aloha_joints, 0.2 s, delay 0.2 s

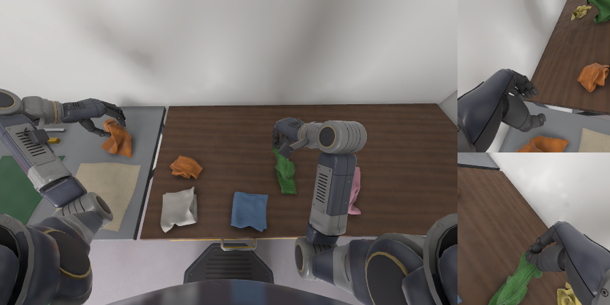R joints 6 13 -3 120 19 -94 -19, 451 -159 972, 9 4 -99, 91 40 10, 0, tips 18 44 124, 22 51 126, 8 53 127, -13 47 121, -28 49 109. L joints 45 43 -5 77 59 -109 -67, 495 372 1002, 15 -19 -97, -61 75 -25, 40, tips 15 -19 125, 21 -74 126, 4 -75 125, -12 -75 122, -28 -77 109. Torso joints 623. Base. Head 0 57. Camera 103 1 1471, 54 0 -84, 0 -100 0
[0.789, 0.746, -0.079, 1.346, 1.032, -1.905, -1.161, 0.41, 0.015, -0.019, 0.125, 0.021, -0.074, 0.126, 0.004, -0.075, 0.125, -0.012, -0.075, 0.122, -0.028, -0.077, 0.109, 0.112, 0.226, -0.045, 2.101, 0.331, -1.632, -0.334, 0.00, 0.018, 0.044, 0.124, 0.022, 0.051, 0.126, 0.008, 0.053, 0.127, -0.013, 0.047, 0.121, -0.028, 0.049, 0.109, 0.623, 0.000, 0.000, 0.000, -0.001, 1.001]

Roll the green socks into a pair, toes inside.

[0.789, 0.746, -0.079, 1.345, 1.032, -1.904, -1.161, 0.41, 0.015, -0.019, 0.125, 0.021, -0.074, 0.126, 0.004, -0.075, 0.125, -0.012, -0.076, 0.122, -0.028, -0.078, 0.109, 0.109, 0.240, -0.044, 2.108, 0.331, -1.626, -0.317, 0.00, 0.020, 0.082, 0.101, 0.018, 0.027, 0.114, 0.005, 0.039, 0.119, -0.013, 0.047, 0.121, -0.027, 0.050, 0.109, 0.623, 0.000, 0.000, 0.000, -0.001, 1.001]
